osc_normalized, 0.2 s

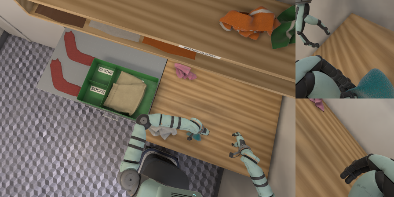R 507 -311 928, 0 1 -100, 99 15 0, 44, tips 13 11 104, 18 67 105, 4 68 105. L 479 -106 906, -1 1 -100, -15 99 1, 2, tips 13 -28 105, 19 -42 105, 4 -43 106. Base. Camera 336 216 2073, 19 8 -98, 36 -93 0

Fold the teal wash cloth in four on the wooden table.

[0.000, 0.000, 0.000, 0.000, 0.000, 0.000, -0.10, 0.000, 0.000, 0.000, 0.000, 0.000, 0.000, 0.000, 0.000, 0.000, 0.000, 0.035, 0.109, 0.000, 0.000, 0.000, 1.00, 0.000, 0.000, 0.000, 0.000, 0.000, 0.000, 0.000, 0.000, 0.000, 0.000, 0.000, 0.000]
